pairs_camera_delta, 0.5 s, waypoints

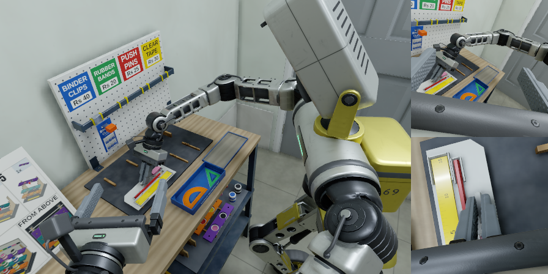R -214 148 902, -26 95 20, -83 -32 45, 7. L -133 92 449, 6 -58 81, 99 -9 -14, 110. Base. Camera 712, -5 -77 -63

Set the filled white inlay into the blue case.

R: position x=+7 y=-13 z=-13 rotation rx=-0.1 ry=+0.0 rz=+0.0 grip=-6 | base forward=+0 left=+0 turn_left=+0.0
